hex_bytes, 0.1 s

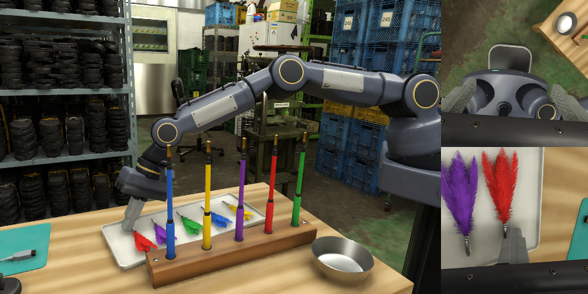R -195 363 594, -35 90 -27, -72 -44 -54, 0. L 526 -133 488, 0 100 0, -88 0 47, 110. Camera 384, 1 29 96, 100 -3 0

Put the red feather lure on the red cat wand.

7FE7D27EA800800800FFF800800800800800800000
